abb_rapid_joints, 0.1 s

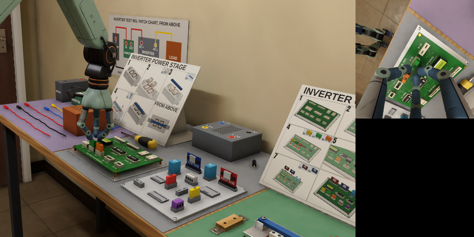R joints -24 34 100 0 41 21, 435 216 70, -7 4 -100, 100 5 -6, 14, tips 0 -17 145, 9 10 144, -10 10 145. Torso joints 268. Base. Camera -107 -766 451, 64 72 -28, 75 -65 5
MoveAbsJ [-23.5,33.9,100.0,0.4,41.0,20.6], vmax, fine, tool0;
g_MoveTo 13.6;
Set_thumb [0.0,-16.7,145.0];
Set_index [8.7,10.0,143.6];
Set_middle [-10.2,10.1,144.9];
Set_torso [267.9];
Set_base [0.0,0.0,0.0];

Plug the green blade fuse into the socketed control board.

MoveAbsJ [-19.0,30.8,102.9,0.4,41.0,8.4], vmax, fine, tool0;
g_MoveTo 22.5;
Set_thumb [0.0,-19.5,145.5];
Set_index [16.4,10.0,145.6];
Set_middle [-15.7,10.6,145.5];
Set_base [0.2,0.0,0.0];
